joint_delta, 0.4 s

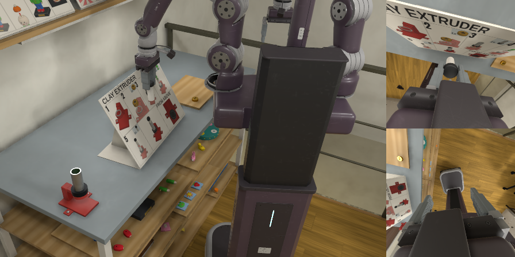R joints -30 8 6 112 0 55 30, 349 -23 390, 0 0 -100, 0 -100 0, 94. L joints 72 -1 37 114 2 30 -3, 153 462 267, 2 0 -100, 94 -33 2, 34. Torso joints 816. Base. Camera -1042 259 909, 82 2 -57, 5 -100 3

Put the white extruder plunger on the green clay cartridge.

R499500500500499500501500 L661530487464485519520494 B500500500
